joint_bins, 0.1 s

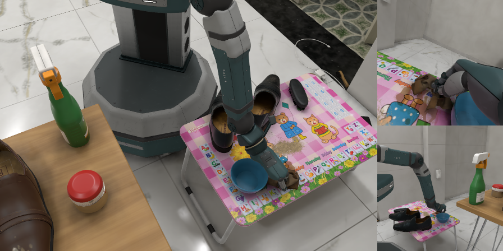R joints -59 91 72 -35 26, 370 574 302, -7 40 -91, 77 60 20, 0, tips 13 41 125, 25 45 124, 4 50 125. Torso joints 350. Camera 894 430 1202, -57 -17 -80, -28 96 0

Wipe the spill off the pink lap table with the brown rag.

127 126 137 121 128 0 128 128 128 128 128 128 128 128 128 128
